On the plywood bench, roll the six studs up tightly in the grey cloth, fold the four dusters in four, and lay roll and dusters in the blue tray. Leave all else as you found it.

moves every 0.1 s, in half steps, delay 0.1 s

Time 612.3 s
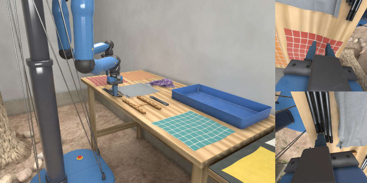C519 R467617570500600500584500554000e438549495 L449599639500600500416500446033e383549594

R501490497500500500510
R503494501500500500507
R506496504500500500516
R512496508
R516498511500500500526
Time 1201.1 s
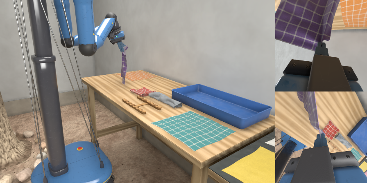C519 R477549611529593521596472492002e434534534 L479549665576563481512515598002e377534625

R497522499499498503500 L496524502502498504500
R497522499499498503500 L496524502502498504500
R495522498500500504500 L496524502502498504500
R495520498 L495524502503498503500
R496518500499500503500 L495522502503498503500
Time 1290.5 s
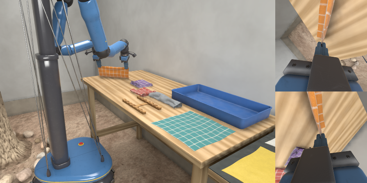C519 R480595679508594534520465591003e446545585 L420595692508594533480534408002e351549625

R495520478 L496518480502500499500
R496520480502500499500 L496520480
R496520480 L495522478
R496520480 L495520478
R495524478 L495520478
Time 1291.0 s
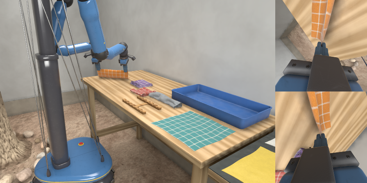C519 R479600674508593535520464591003e444548579 L419600687509594534480535408002e346547624

R495524478 L496522480502500499500
R495522478502500499500 L496522480
R496520480 L495522478
R496520480 L496522480
R496520482502500499500 L496520480502500499500
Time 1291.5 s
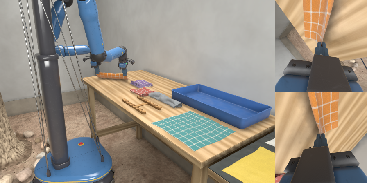C519 R477607668509593536520463591003e441550573 L417607680509593535480536409002e340546625

R496520482 L496518482
R496520480503500501500 L496518482
R496516482 L495518483503500501500
R496516482502500499500 L496516482
R496514482 L496514482502500499500
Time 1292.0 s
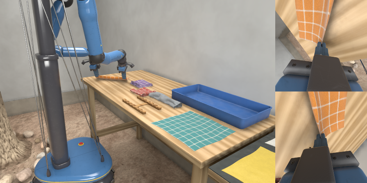C519 R476612663508593537520462590003e439551568 L416612676509593536481537409002e336544629

R496516482504500498500 L496514482504500498500
R497514484505500498500 L496514482504502498500
R497512484505500498500 L497514484504500498500
R496510486504500500500 L496510486504500498500
R498508490504500500500 L498506490504500498500
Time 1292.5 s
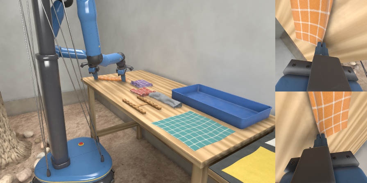C519 R475617658510591540519458589003e437552562 L415617670510591540481541411002e333544634

L498504495
R499502498 L499502498
hold
hold
R499498498500500500506 L501498497500500500506
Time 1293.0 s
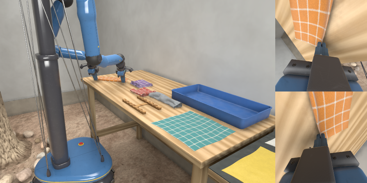C519 R475618656510590542519457588003e436553560 L415618669510591541481542411002e332543637

R498498496500500500514 L500498496500500500514
R498498495 L499498494
R499496494500500500519 L498496495500500500519
R499496492 L497496493
R497498488 L498496490
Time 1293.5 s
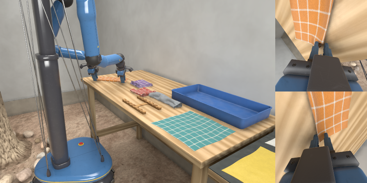C519 R475617655510590542520457588022e436553559 L415617668510590541481543411021e332543638

R497496488 L498494490
R497494488 L497494488
R497494488 L496494486
R498494486 L496494486
R497492484 L496492486
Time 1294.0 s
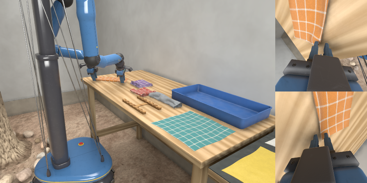C519 R474616652510590542519457588022e434553556 L414616664510590541481543411021e331543642

R496490486 L498490486
R498490490 L497490488
R499490492500500500503 L499490492
R499486494496500500500 L499486494496500502500
R500482496492500501506 L500482496493500503506
